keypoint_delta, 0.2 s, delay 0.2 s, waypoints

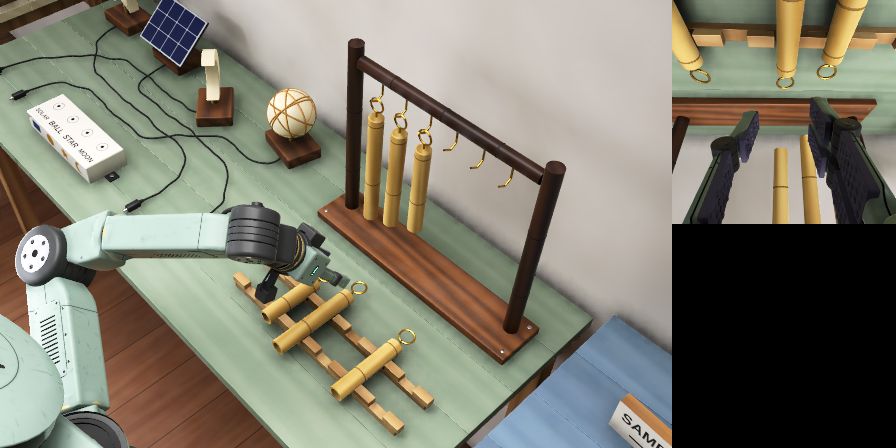R -8 992 820, 41 81 42, -70 -2 72, 45. Camera 1141, 0 73 68, 100 0 0

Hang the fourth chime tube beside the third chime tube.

R509518520451534448453535450
